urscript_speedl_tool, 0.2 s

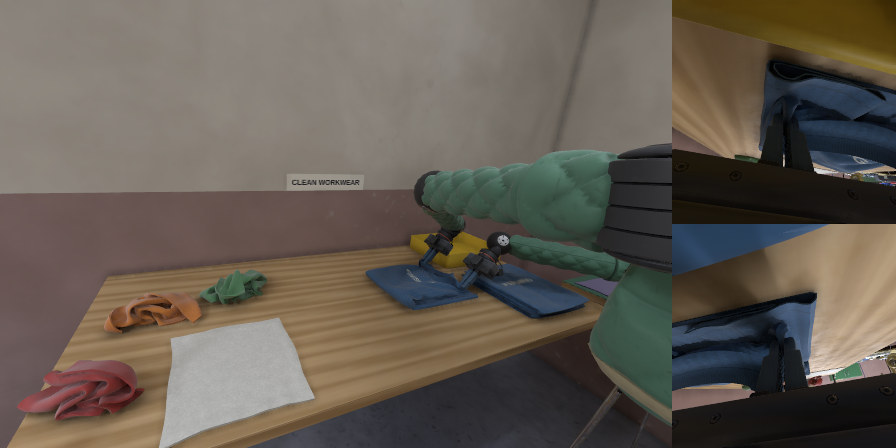R 501 492 989, -63 72 -28, 41 0 -91, 4. L 409 489 1177, -58 77 -26, 40 0 -91, 4. Base. Camera 531, 2 28 96, 100 -7 0

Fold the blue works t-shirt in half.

speedl(in_tool([0.036, 0.001, -0.011, 0.01, 0.02, 0.02]), a=5) # right
rq_move(255) # right
speedl(in_tool([0.036, -0.003, -0.006, 0.03, 0.04, 0.02]), a=5) # left
rq_move(255) # left
set_base([0.000, 0.000, 0.00])
